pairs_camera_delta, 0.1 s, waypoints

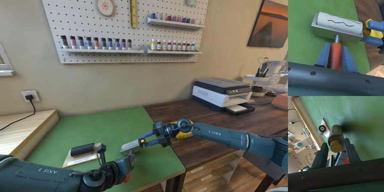R 4 227 487, -87 44 23, 48 86 18, 38. L -65 287 443, 37 21 91, 86 -44 -25, 27. Base. Camera 1233, 0 -93 -36

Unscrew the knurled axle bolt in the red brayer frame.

R: position x=+0 y=+0 z=+0 rotation rx=-35.7 ry=+17.9 rz=+9.2 | L: position x=+0 y=-1 z=-1 rotation rx=+0.0 ry=+0.0 rz=-0.2 grip=-27
